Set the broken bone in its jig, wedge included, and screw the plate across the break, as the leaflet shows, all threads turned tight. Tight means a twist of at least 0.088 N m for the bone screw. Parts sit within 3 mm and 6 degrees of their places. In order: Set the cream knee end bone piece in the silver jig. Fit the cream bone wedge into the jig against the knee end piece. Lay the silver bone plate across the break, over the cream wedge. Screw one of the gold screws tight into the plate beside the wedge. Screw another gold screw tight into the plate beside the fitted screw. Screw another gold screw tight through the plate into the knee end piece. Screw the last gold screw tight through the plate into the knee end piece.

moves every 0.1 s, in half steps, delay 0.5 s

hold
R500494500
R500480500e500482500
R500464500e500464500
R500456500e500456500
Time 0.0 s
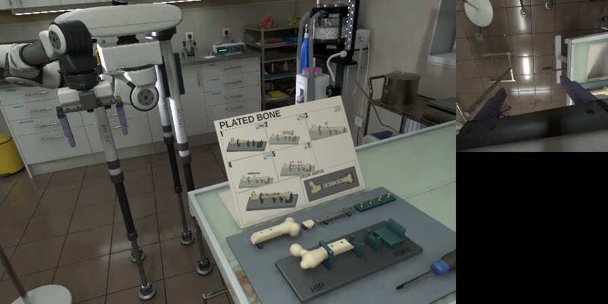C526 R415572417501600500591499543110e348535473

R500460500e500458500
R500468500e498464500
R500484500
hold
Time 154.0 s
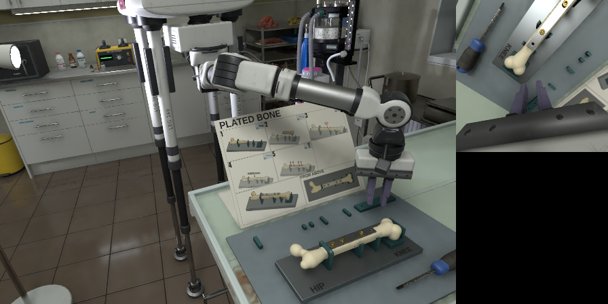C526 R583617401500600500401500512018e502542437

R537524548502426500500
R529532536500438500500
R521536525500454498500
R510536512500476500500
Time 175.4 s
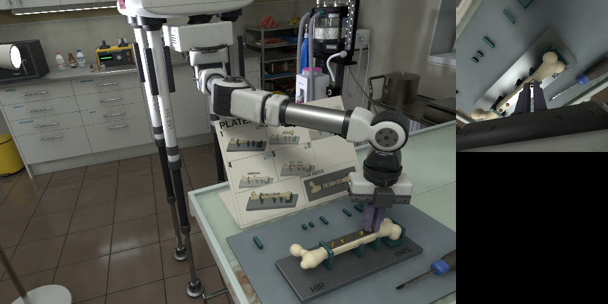C526 R569621379499600501596501474007e498557434

R502502500500612500500
R502502500500614500500
R502502500498614500500
R502502498498612500500
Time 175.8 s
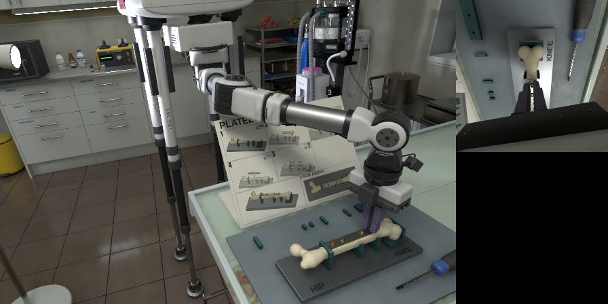C526 R569621380499600501545501411007e498556434

R502502498498612500500e504490501
R502502498498614500500
R502502498498614500500
R500502498498612500500
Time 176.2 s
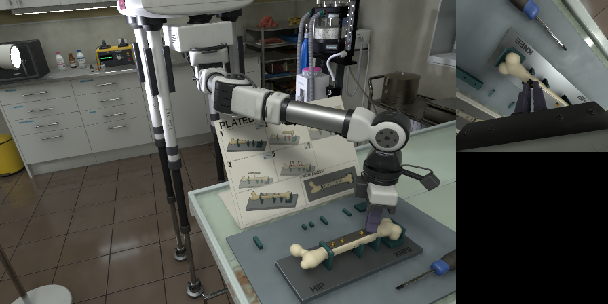C526 R569621380499600501463501407007e498555434

R500502498498612500500
R500502498498614500500
R500502498500614500500
R500502498500612500500
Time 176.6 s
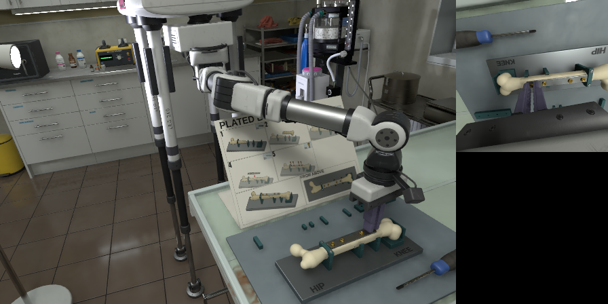C526 R569621380499600501406500465007e499553434

R500502498498612500500
R500502500498614500500
R500502500500614500500
R500502500500588500510
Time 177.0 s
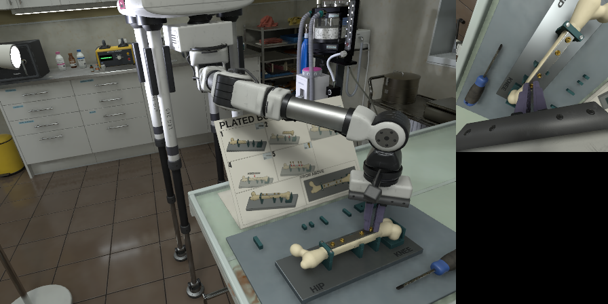C526 R569621380500600501411499546007e499552434

R500502500500544502505
hold
R498502500500500500500
hold
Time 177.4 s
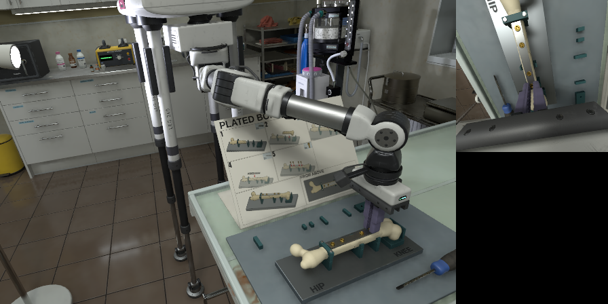C526 R570621380500600500475500597007e499550434

R500498498
R502498500500474500500
R502500500500430500500
R500500500500398500500
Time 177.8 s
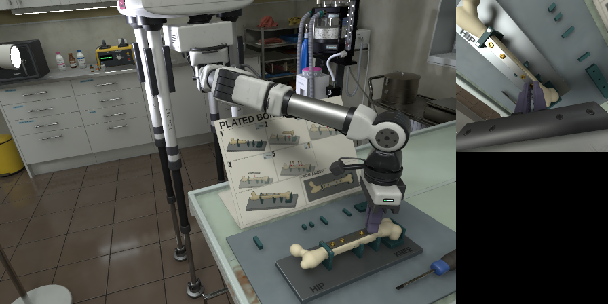C526 R570621379499600501515499599008e500550435

R500500500500388500500
R500500500500388500500
R500500500500388500500
R500500500500388500500
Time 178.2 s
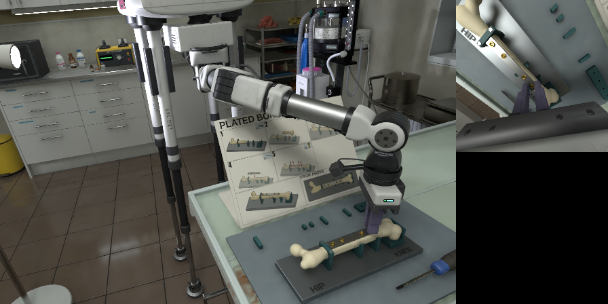C526 R569621379500600501508499600012e499550434

R500500500500386500500
R500500500502386500500
R500500500502388500500
R500500500500388500500
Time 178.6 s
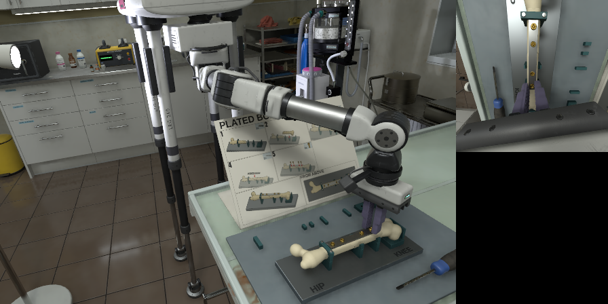C526 R569621379500600500435499576012e499551434

R500500500500386500500
R500500500500386500500
R500500500500388500500
R500500500500388500500
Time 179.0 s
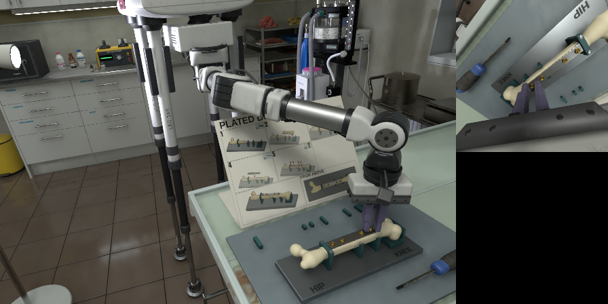C526 R569621379500600501400500492012e499554434

R500500500500386500500
R500500500500386500500
R500500500500388500500
R500500500502388500500
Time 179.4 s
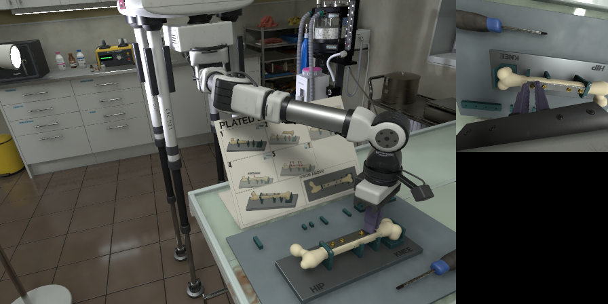C526 R570621380500600501431500427012e498554434

R500500500502386500500
R500500500500386500500
R500500500500388500500
R500500500500388500500
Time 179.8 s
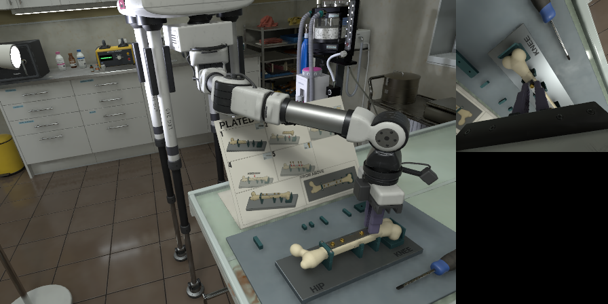C526 R569621380500600500519500402012e498556434

R500500500500386500500
R500500500500386500500
R500500500500388500500
R500500500500412502500
